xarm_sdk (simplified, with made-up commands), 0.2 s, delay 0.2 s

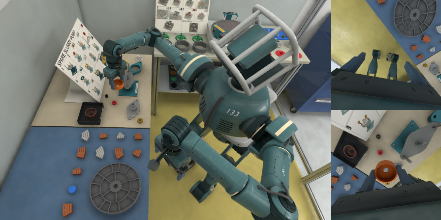R 336 -451 158, 0 0 -100, -95 -31 0, 56. L 413 56 247, 0 0 -100, 0 -100 0, 110. Base. Camera 627 235 889, -42 -45 -79, -79 61 8
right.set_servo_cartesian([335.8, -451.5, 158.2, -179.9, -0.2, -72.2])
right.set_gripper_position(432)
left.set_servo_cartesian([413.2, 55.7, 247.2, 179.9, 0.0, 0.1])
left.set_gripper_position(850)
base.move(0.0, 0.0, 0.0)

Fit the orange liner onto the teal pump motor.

right.set_servo_cartesian([260.4, -510.4, 168.2, -180.2, -0.1, -72.2])
right.set_gripper_position(358)
left.set_servo_cartesian([413.1, 55.6, 247.3, 180.0, 0.0, 0.1])
